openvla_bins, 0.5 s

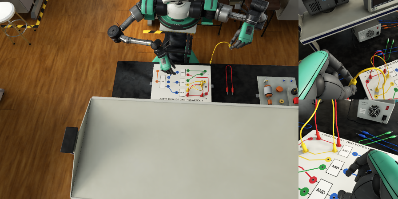R 173 -201 1479, 60 32 74, 0 92 -40, 19, tips 15 23 124, 15 70 126, 6 44 74, -10 40 66, -22 39 59. L 442 -290 1154, -30 33 90, 7 -93 36, 0, tips 15 -36 124, 16 -57 126, 7 -46 63, -10 -43 56, -22 -42 50. Base. Camera 1396, -8 -39 -92

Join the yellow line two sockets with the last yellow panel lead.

128 128 128 128 128 128 50 128 128 128 128 128 128 128 128 128 128 128 128 128 128 128 50 103 144 125 130 130 1 128 128 128 128 128 128 128 128 128 128 128 128 128 128 128 128 128 128
